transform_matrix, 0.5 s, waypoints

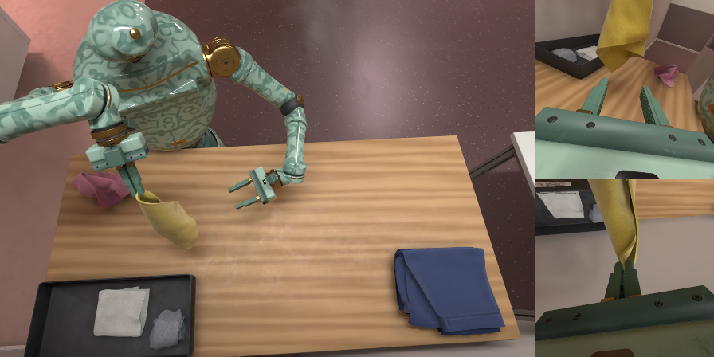R 481 -73 458, 70 -3 -71, 5 100 1, 3. L 483 134 175, 4 -99 -15, -100 -5 1, 51. Base. Camera 798 130 1108, -34 13 -93, 35 94 0
right matrix: -0.713 0.050 0.699 0.481 0.041 0.999 -0.030 -0.073 -0.700 0.007 -0.714 0.458; gripper: 0.003
left matrix: 0.012 -0.999 0.045 0.483 -0.149 -0.046 -0.988 0.134 0.989 0.005 -0.150 0.175; gripper: 0.051
base: 0.000 0.000 0.000

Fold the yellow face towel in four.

right matrix: -0.713 0.047 0.700 0.481 0.038 0.999 -0.028 -0.073 -0.700 0.007 -0.714 0.458; gripper: 0.000
